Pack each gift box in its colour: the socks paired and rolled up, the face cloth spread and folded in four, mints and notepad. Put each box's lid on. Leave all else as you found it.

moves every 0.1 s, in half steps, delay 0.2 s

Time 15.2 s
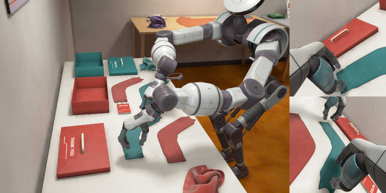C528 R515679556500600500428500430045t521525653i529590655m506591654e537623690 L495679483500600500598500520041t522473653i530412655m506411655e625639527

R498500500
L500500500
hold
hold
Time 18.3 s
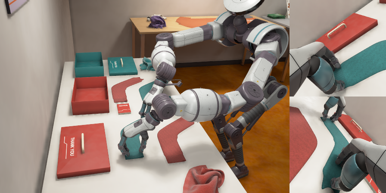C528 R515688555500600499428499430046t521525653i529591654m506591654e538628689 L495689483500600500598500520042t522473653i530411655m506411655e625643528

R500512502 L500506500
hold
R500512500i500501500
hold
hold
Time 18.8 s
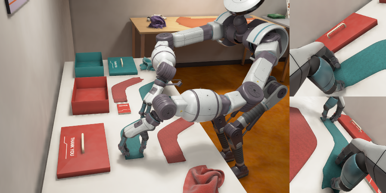C528 R514688555499600499428499431046t521525653i530591655m505591655e537628689 L495689483500600500598500520042t522473653i530411655m506411655e625643528

Ri501501500m500500499
hold
L498504498
hold
Ri500501500
Rt499500500
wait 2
R500508500 L498504498
R500504500 L498506498
hold
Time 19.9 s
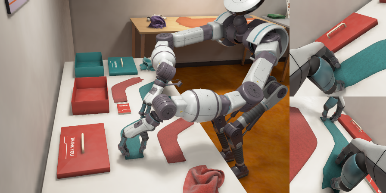C528 R515688555500600499428499431046t521525653i530591655m505591654e538628689 L495690483500600500598500520042t522473653i530411655m506411655e625643529

hold
hold
hold
Ri500500499 L500504500
Ri500499500
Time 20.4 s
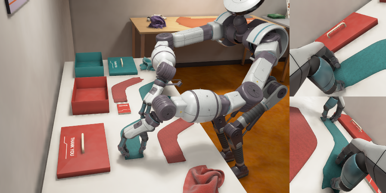C528 R515688555500600499428499431046t521525653i530592655m505591654e537628689 L495690483500600500598500520042t522473653i530411655m506411655e624644529

L500504500
Rt500499500
hold
R500504500
Lm500501500
L498506500
hold
Rt501500499 L500508500
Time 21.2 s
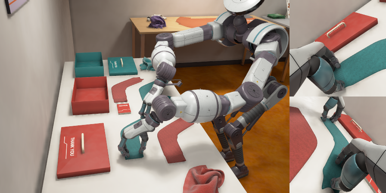C528 R515688555500600499428499431046t521525653i530591655m505591654e537628689 L495690483500600500598500520041t521473653i530411655m506411655e625644529

Lm499500500
Rt501500500
hold
Rt500501501i500498500 Lt500498500i500502500m500502500
R500504500500500500500t500505500i500496500m500499500 Lt501495499i500503499
R500504500498500502500t500510499i500493499m500497500 Lt501489498i500506499m501503499
R498504498t501517497i500488498m501494499 Lt502481496i500511498m501505499
R496504496t501521495i500486497m501492498 Lt502476494i500515497m501508498
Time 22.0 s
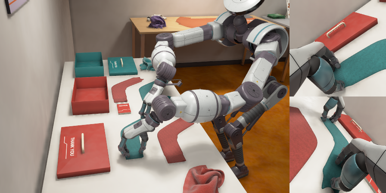C528 R515688555500600499428499431044t522526653i530590655m505591654e537628689 L495690483500600500598500520039t521472653i530413654m505413654e624644529

R496504496t501518495i500488497m500492498 Lt502478493i500515496m500509498
R498502496i500491498m500493499 Lt501485495i499511497m500508498
R498500496t500503499i500496499 Lt500493498
R498500496t500502500i500497500m500496500 L500500500t500495499i500506499m500503500
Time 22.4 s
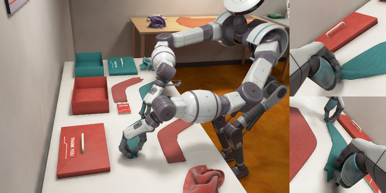C528 R514689555499600499428498431009t523549648i530574651m506582652e538629689 L494691483500600500598500520002t523447647i530428651m506422652e625644529

R496500496t500501501 Lt500496500i500506499m500502501
R496500496t500504500i500496500m500496500 Lm500502501
R496500496t500505499i500495499m500496500 Lm500502501
R496500496t501507498i500493499m500495500 Li500507498m500503500
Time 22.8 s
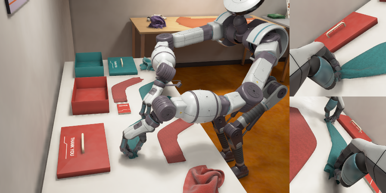C528 R513689554499600499428498431002t523551648i530570651m506577652e538629688 L495691483500600500598500520000t523447649i530428652m506426652e625644529

R496502496t501507498m500495499
R498502496t501509497i499493498m500495499 Lt501493498i500509498m500503499
R498500496t501510497i499491497m500496499 Lt501488496i500512496m500504499
R496500496t502512496i499490496m500496499 Lt502485494i500513495m500504498
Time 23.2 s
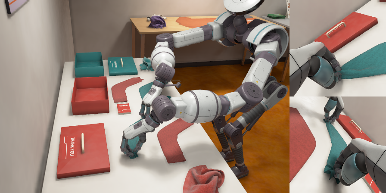C528 R513689553499600499428498431000t523554648i530568652m506572652e538629688 L494691483500600500598500520000t523447649i530428653m506429652e625644529

R496502496t502513495i500488495m500496499 Lt502483493i499515494m500505498
R496502496t503514494i500487495m500496499
R496502496 Lm500504499
R498502496t503514494i499486495m500497499 Lt502483493i500516494
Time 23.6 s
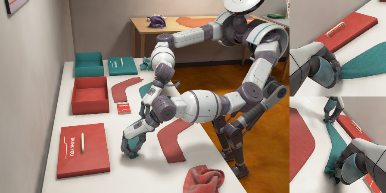C528 R512689553499600499428498431000t521556648i529568652m506568651e538629687 L494691483500600500598500520000t523447649i530429653m506431652e625644529

L500502498m500504499
R498502498t503515494m500497499 Lt502482493i500517494
Ri500486494 Lm500505498
Rt503516494
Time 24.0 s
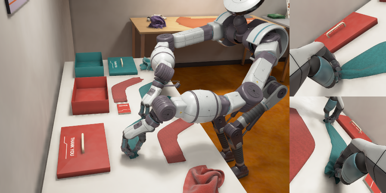C528 R512689552499600499428498431000t521555649i529567653m506566651e539629686 L495691483500600500598500520000t522447650i530429653m506432652e625644529

R500502500i500485494m501497499 Lt502481492i499518493m501505498
Lm501505498
Rt503516493
Ri500484494m500496499
R500500500 L500502500m500506498
R500490500t503517493 L500490500e503490494
R500478498e498482496 L500478498
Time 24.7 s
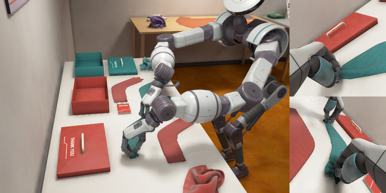C528 R511688552499600499428498431000t521556649i530567653m506565652e539629686 L494691483500600500598500520000t522447650i530429654m506432652e624644529

R500470498i498484493m500497499e498478496 L500468498t502480492i500518493
R500468500t503517493i498483493m500497499e498482498 L500466502
R500472502e496484502 L500468502
R498472500t504518492m500497499 L498472500t502479491i498519493m501506497
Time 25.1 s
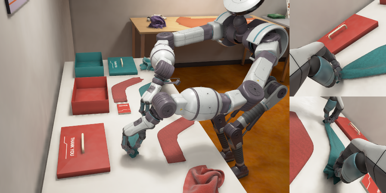C528 R511684552499600499428498431000t521556650i529567654m506563651e538626686 L495686483500600500598500520000t522447651i530429654m506433653e625641528

R500484500 L500484500
R500494500t504519492i500482493
R500500500 Li499519492m500507497
Rm501497498
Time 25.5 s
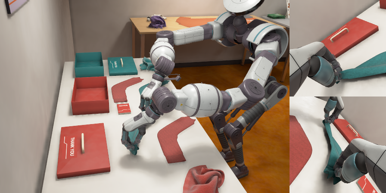C528 R511679552499600499428498431000t520556650i529567654m506563652e538623687 L495681483500600500598500520000t522447651i530430655m506433653e625639527

Ri500481492m501496499
Rt504520491m500496498
hold
Rm500496498 L500498502
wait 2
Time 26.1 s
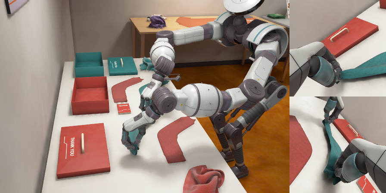C528 R511679552499600499428498431000t520556650i528567654m506562652e538623687 L495681483500600500598500520000t522447651i529430655m505434653e625639527

hold
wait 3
R501474506 L499474506
R499448514 L499448512
R498434518 L499434516
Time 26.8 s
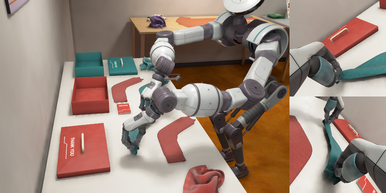C528 R511679552499600499428498431000t520556650i528567654m506562652e538623687 L495681483500600500598500520000t522447651i529430655m505434653e625639527

R498438518e493466513 L502438518
R497440516e493460513 L499440516
R500442518 L497442516
R499452534 L499452536
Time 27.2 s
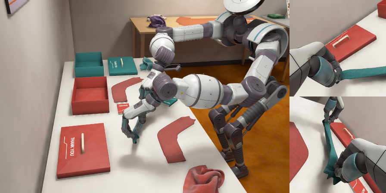C528 R511665556498600498428498431000t520556650i528567654m506562652e536617690 L494667487500600500598500520000t522447651i529430655m505434653e625635526

R497460555 L499460554
R496466565 L498464566e509492493
R496466567 L496466567
R498464564e489478557 L498466564
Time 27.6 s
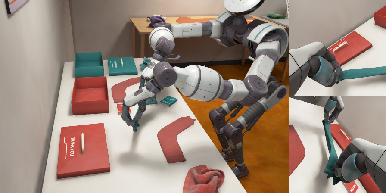C528 R511655564498600498428498431000t520556650i528567654m506562652e534612697 L494657496500600500598500520000t522447651i529430655m505434653e626633525

R498468564502500498500e491478557 L500470564
R498480568e492488563 L500480568
R499496574e492500571 L499496572
R497502577e495502573 L497502577
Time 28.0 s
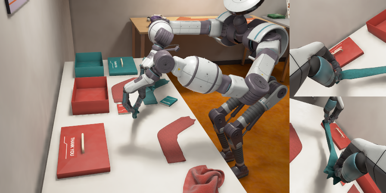C528 R510648579498600498428498430000t520556650i528567654m506562652e531608711 L494650510500600500598500520000t522447651i529430655m505434653e627631524

R497500577e497502577 L497500577
R499500576e501504572 L499500576
R499500576e503506574 L499500576
R497498575e506500570 L499496576
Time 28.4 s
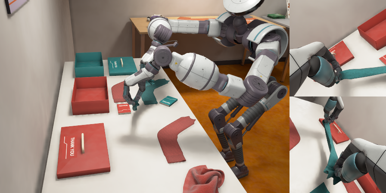C528 R510648595498600498428498430000t520556650i528567654m506562652e530608727 L493650527500600500598500520000t522447651i529430655m505434653e626634525

R499502576e508502570 L499504578
R499498574e511500573 L497498577
R499504576e513502573 L499506576
R497498577 L499498576
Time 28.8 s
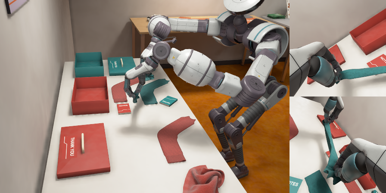C528 R510647612498600498428498430000t520556650i528567654m506562652e531608744 L493649543500600500598500520000t522447651i529430655m505434653e624635526

R499498576 L499498576
R499500576 L499500576
R497502577 L499500576
R497502577e527498572 L499500576
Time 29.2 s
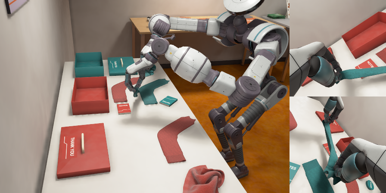C528 R510647629498600498428498431000t520556650i528567654m506562652e535610760 L493649560500600500598500520000t522447651i529430655m505434653e620637529

R499500574e529496572 L499500574
R499498574e530500568 L499500576
R499500576e534502569 L499500576e470500523
R499500576e538500569 L497500577e470498525
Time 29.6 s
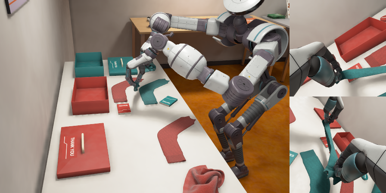C528 R509648645498600499428498430000t520556650i528567654m506562652e540610776 L492650576500600500598500520000t522447651i529430655m505434653e615639534

R499500576e540500567 L499500574e468500527
R499500576e542500566 L499502576e469504529
R497502575 L499502574e469504529
R497504556 L497504556e476504524
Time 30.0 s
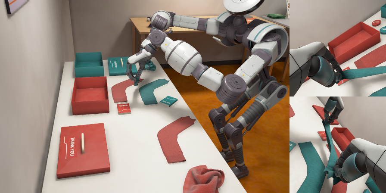C528 R509648662498600499428498430000t520556650i528567654m506562652e548610791 L492650593500600500598500520000t522447651i529430655m505434653e608639539

R498510538 L498510540e484506518
R497510530 L497512530
R497512530502500498500 L497514530
R497510530 L497510530
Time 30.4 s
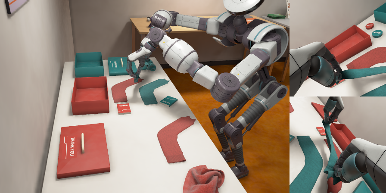C528 R509649674498600499428498430000t520556650i528567654m506562652e557611803 L492651605500600500598500520000t522447651i529430655m505434653e602640545

R497512530 L499510528
R498508518 L500506518
hold
hold
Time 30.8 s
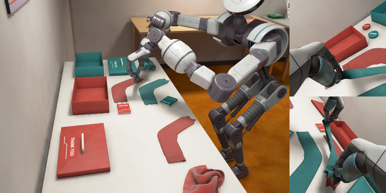C528 R508651680499600499428499431000t520556650i528567654m506562652e560612807 L491653611500600500598500520000t522447651i529430655m505434653e600641548

hold
hold
hold
hold
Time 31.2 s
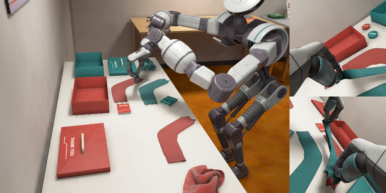C528 R508651680499600499428499430000t520556650i528567654m506562652e561612807 L491653611500600500598500520000t522447651i529430655m505434653e600642548

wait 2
R492510503 L492510503
R487520507 L484520505
R481526508 L481526508
R480524506 L480524506
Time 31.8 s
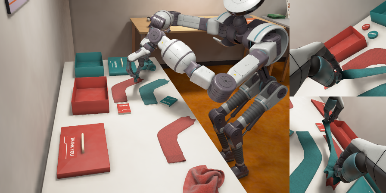C528 R507652680499600499428499430000t520556650i528567654m506562652e561612807 L491654611500600500598500520000t522447651i529430655m505434653e599642548

R482524506 L482522506
R486524505 L486522505
R502528500 L502526500
R520532494498500502500e505504506 L520532494e522514482
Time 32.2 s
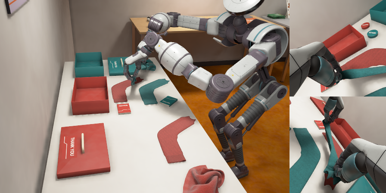C528 R503657681499600499428499430000t520556650i528567654m506562652e561615808 L487659613500600500598500520000t522447651i529430655m505434653e598644551

R531534491 L529534489
R531532489 L531532489
R529534489 L529534489
R529534489 L527536489
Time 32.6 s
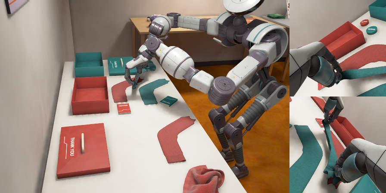C528 R506664681498600499428498430000t520556650i528567654m506562652e562616809 L489666612500600500598500520000t522447651i529430655m505434653e601647549

R531534489 L531534489
R535530489 L535532489
R537530489 L537530487
R537530489 L537530487
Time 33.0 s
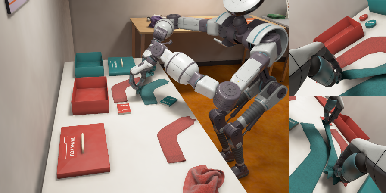C528 R513672678498600499428498430000t520556650i528567654m506562652e562619809 L496673610500600500598500520000t522447651i529430655m505434653e608652545

R535530487 L535530487
R535530487 L535530489
R531524489e495504494 L531526489e530506481
R529518491 L527518491
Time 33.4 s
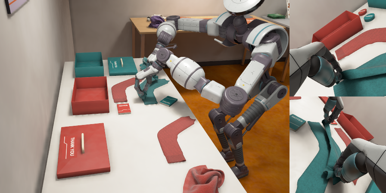C528 R521678676498600499428498430000t520556650i528567654m506562652e562622808 L504680607499600500598501520000t522447651i529430655m505434653e615656540

R525514492 L525514492
R525516492 L525514492
R525514492 L523514490
R523512492 L523514492
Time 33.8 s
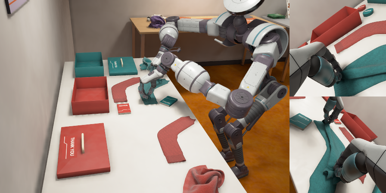C528 R527683673498600499428498431000t520556650i528567654m506562652e561624807 L510684605500600500598500520000t522447651i529430655m505434653e622658537

R516508495 L516508495
hold
hold
hold
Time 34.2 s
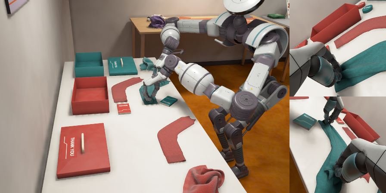C528 R532685672498600499428498430000t520556650i528567654m506562652e561626806 L515687603500600500598500520000t522447651i529430655m505434653e626659534

hold
L500500500
hold
R502502500 L500502500
R504506498 L498506500
R506508495 L498508498
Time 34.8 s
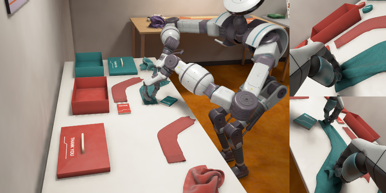C528 R532685672498600499428498430000t520556650i528567654m506562652e561626806 L515687603500600500598500520000t522447651i529430655m505434653e626659534

R506510495 L498508498
R506508497 L498506500
hold
hold
